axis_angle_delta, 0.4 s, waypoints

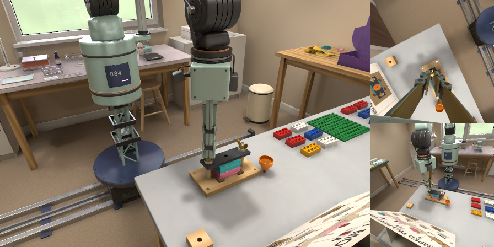R 950 45 124, 0 0 -100, -82 57 0, 13. Camera 1393 -245 500, -78 39 -49, 46 89 -3

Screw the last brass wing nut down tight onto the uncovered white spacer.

position: 0.0 0.0 -0.5; rotation: 0.00 0.00 -1.00 26.2; gripper: 1.2
